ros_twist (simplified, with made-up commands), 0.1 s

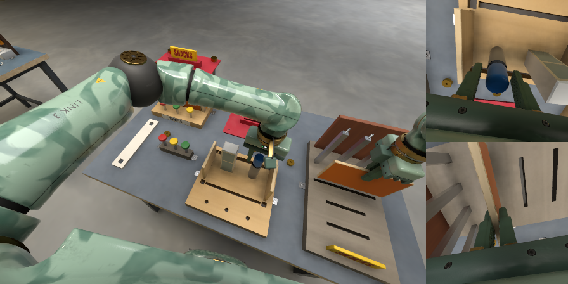R 438 -387 144, 1 0 -100, -99 17 -1, 8. L 431 -76 135, 0 0 -100, 25 97 0, 46. Base. Camera 147 14 584, 59 12 -80, 19 -98 0

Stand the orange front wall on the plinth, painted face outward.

right_twist: {linear: {x: -0.109, y: 0.174, z: 0.153}, angular: {x: 0.00, y: 0.00, z: 0.00}}
right_gripper: {position: 0.000}
left_twist: {linear: {x: 0.005, y: 0.008, z: 0.115}, angular: {x: 0.00, y: 0.00, z: 0.00}}
left_gripper: {position: 0.046}
cmd_vel: {linear: {x: 0.000, y: 0.000}, angular: {z: 0.00}}
